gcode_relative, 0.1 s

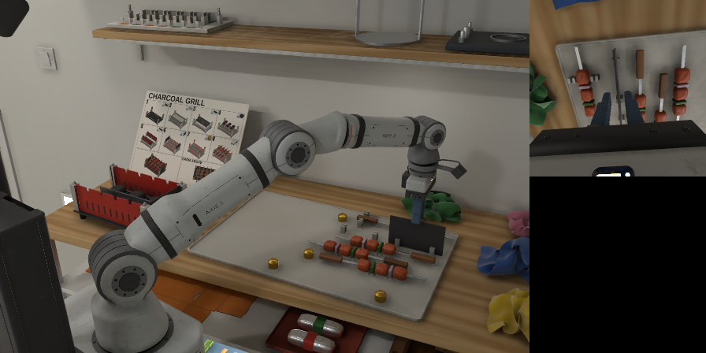R 718 -323 964, 0 0 -100, -99 -15 0, 21. Base. Camera -457 -775 1638, 71 57 -42, 61 -79 -3

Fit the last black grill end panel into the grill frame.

G91 G1 X0.5 Y-0.1 Z-8.3
